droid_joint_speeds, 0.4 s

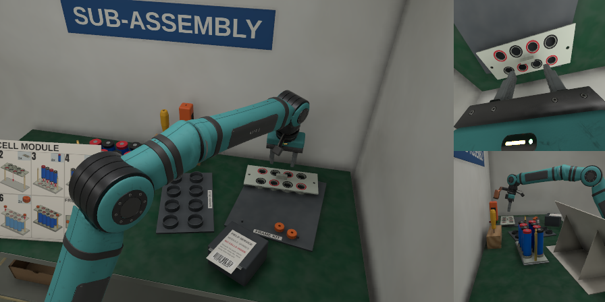R joints 27 24 74 7 72 -34, 849 -379 909, 21 3 -98, -9 100 1, 56. Camera -72 -461 1587, 78 23 -58, 30 -95 2

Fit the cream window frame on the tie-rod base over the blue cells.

[0.01, 0.01, 0.01, 0.01, -0.02, -0.03, 0.48]
